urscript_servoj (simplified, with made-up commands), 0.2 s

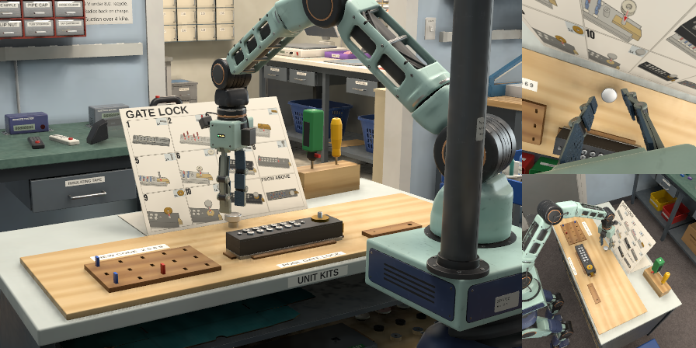R joints -25 43 -16 80 13 58 -27, 589 151 954, 0 0 -100, 55 -83 0, 57. Torso joints 376. Base. Camera -841 912 1395, 84 -49 -23, -50 -86 0
servoj([-0.4351, 0.7530, -0.2708, 1.4040, 0.2215, 1.0173, -0.4665])
rq_move(151)
set_torso([0.376])
set_base([0.000, 0.000, 0.0000])

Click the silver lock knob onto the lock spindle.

servoj([-0.4313, 0.7661, -0.2662, 1.4142, 0.2242, 0.9934, -0.4705])
